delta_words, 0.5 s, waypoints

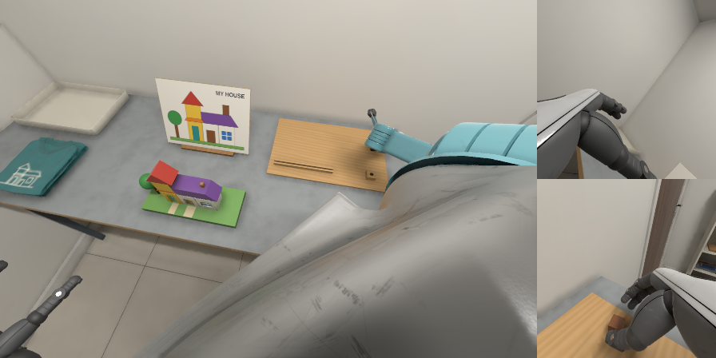R 417 577 525, -1 82 57, 100 0 2, 49, tips 16 15 124, 21 78 126, 4 78 125. L -381 365 42, 15 1 99, 96 25 -15, 96, tips 15 12 123, 21 -106 124, 4 -106 125. Base. Head -38 58. Camera 642, 0 85 53, 100 0 0

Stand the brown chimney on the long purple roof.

R right 1 down 17 away 4 tipaway 0 close 8t499505500i500495500m500495500 L right 0 B500500500
